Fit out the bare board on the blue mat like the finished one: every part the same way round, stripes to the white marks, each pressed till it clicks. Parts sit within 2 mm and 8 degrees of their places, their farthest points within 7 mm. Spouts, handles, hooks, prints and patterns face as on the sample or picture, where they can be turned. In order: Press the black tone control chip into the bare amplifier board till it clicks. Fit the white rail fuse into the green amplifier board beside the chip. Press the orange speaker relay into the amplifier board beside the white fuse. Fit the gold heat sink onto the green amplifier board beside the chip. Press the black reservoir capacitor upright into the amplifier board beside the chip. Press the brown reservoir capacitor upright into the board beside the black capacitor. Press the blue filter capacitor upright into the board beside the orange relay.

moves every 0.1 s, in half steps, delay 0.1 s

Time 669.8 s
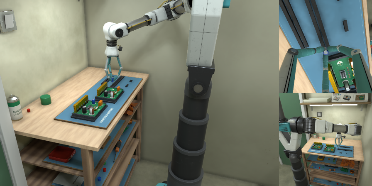C525 R461620570500600500545500410010t500490699i510506699m489506699e547521591

hold
hold
R503486483t500522490i470483484m530482484
R503478466500502500500t500527488i464480480m535479480
R507476438497504500500t500527488m536479480
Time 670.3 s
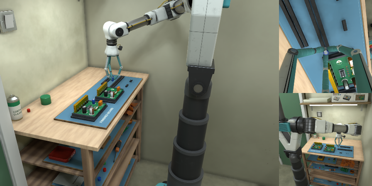C525 R462619569500600500544500410009t500491698i509506699m490506699e547521591

R506482417497506500500i463479479
R507492410497506500500
R507500418497506500500
R507514441
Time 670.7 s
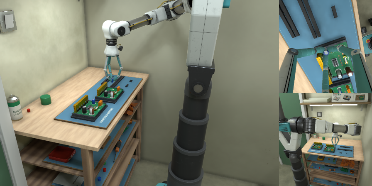C525 R463616556500600499542499409009t500491698i509506699m490506699e546521591

R505526465
R504530485
R501526496
R501516499
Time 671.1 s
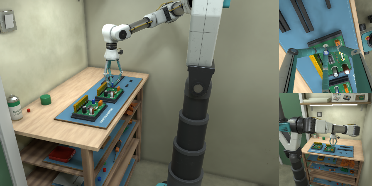C525 R463621550500600498540498409009t500491698i509506699m490506699e544525589

hold
R501500496m537480479
R501498496
hold
